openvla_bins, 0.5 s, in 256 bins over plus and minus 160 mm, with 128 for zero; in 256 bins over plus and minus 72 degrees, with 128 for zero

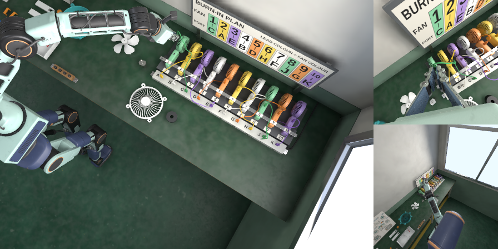R -55 -375 1076, 35 -15 93, 63 77 -11, 7. Base. Camera 1232, -1 -20 -98

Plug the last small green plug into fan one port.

128 128 128 128 128 128 1 122 161 127
